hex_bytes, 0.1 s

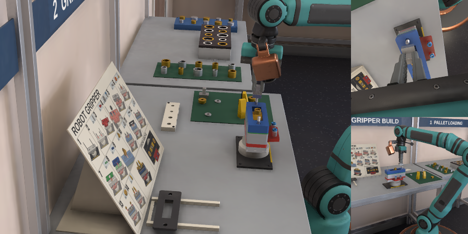R 253 609 1478, -1 100 1, 98 1 -18, 11. Camera 798, 1 43 90, 100 -3 0

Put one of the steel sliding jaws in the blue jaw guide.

7EC80382E7F58037D6FFB
